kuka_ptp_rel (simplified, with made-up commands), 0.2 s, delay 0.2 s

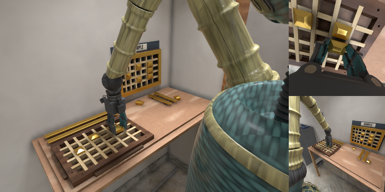R joints 155 -10 4 122 13 -33 10, 613 -139 72, 0 -1 -100, -22 -97 1, 49. Torso joints 511. Camera 96 336 533, 55 -73 -41, -81 -59 -3

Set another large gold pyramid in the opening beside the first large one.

PTP_REL {A1 -0.30, A2 0.06, A3 -0.02, A4 0.15, A5 0.00, A6 0.43, A7 -0.06}
GRIP(39.3)
